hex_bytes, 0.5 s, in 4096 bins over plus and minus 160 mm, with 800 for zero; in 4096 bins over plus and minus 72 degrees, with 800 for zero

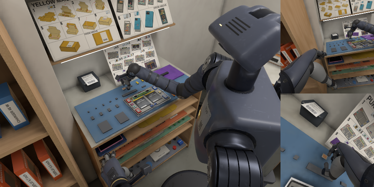R -126 780 959, 1 100 -1, -56 1 83, 12, tips 17 28 106, 18 66 108, 6 44 74, -10 40 65, -21 39 58. L -93 672 354, 16 83 53, 71 27 -64, 96, tips 15 12 123, 21 -106 124, 4 -106 125, -13 -107 122, -28 -104 102. Camera 817, -2 66 75, 100 4 0

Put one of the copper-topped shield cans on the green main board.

7C18DC82C8007FC7E9DD68008008008008008008007F8814800800800800800800800800800800800800000800800800800800800800800800800800800800800800
